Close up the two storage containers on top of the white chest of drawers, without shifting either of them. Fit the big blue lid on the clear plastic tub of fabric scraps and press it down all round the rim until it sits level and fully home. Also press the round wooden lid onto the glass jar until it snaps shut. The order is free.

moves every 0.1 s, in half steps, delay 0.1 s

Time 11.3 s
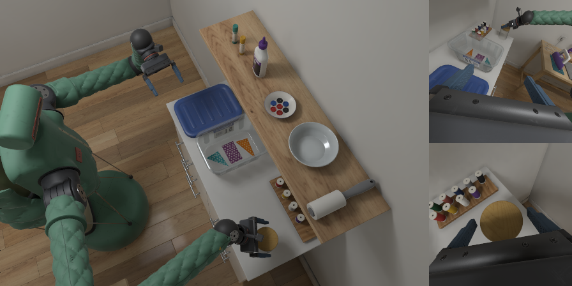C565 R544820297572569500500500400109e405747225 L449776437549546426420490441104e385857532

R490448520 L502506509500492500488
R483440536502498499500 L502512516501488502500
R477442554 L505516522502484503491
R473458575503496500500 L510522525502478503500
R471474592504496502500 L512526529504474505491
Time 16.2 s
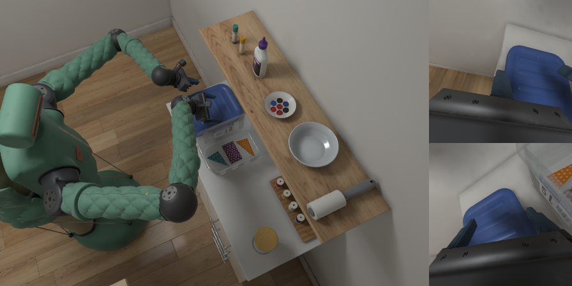C565 R497831444567567531521523405109e465744311 L472834484568567531542500409000e360839558

R511550491e522542508 L508550501
R506546495502500499500e520538512 L504546499
R500534497e517530515 L500536500
R497522500 L497522500
R496514501 L499512496
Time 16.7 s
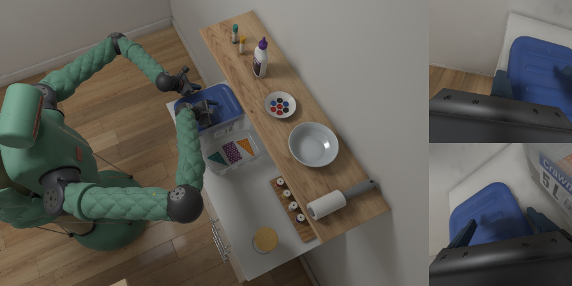C565 R499843443568567531521523405109e469750312 L474845484568567531542500409000e357845557

R494504505e510516515 L501504489
R495498509e511518514 L505498483
R493498511e511522514 L506496482
R495492509e509518511 L504492486
R492482509e505508509 L502482486500502500500
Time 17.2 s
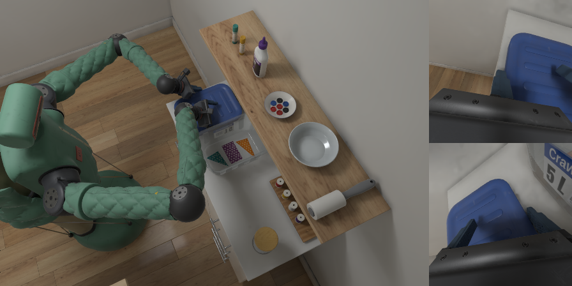C565 R498843444568567530521522405110e470753313 L475846482567567532543501410000e360845556

R492462509e499494506 L502462486
R492444509e493482501 L500444484
R492426509e488474497 L500428484
R492408509e482468494 L502410486
R493402508e481466492 L502402486
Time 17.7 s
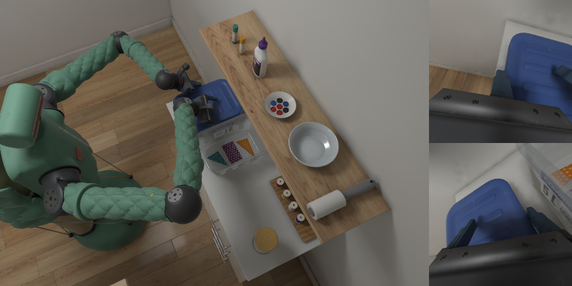C565 R498831444568567530521521405110e467748311 L475834482567567533543502410000e363840556

R495400507e481468492 L502402483
R499406498e482472486 L506408475
R503424485e486484476 L513426462e539442485
R514442466503500500500e489496460 L524442443e548436480
R523460446e491510446 L532462424e560452466
